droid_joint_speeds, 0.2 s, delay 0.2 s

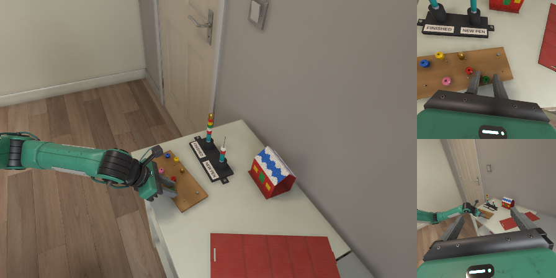R joints 30 20 0 143 -106 82 -3, 447 -105 382, 45 88 -17, 89 -45 4, 110. L joints 11 42 -20 117 -159 73 37, 596 340 31, 67 5 -74, 7 -100 0, 30. Torso joints 602. Base. Camera 557 -127 737, 20 67 -72, 97 -22 7

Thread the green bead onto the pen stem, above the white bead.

[0.00, 0.00, 0.00, 0.00, 0.00, 0.00, 0.00, 0.00, 0.01, 0.00, -0.01, 0.00, 0.00, 0.00, 0.00, 1.00, 0.000, 0.000, 0.000, 0.00]
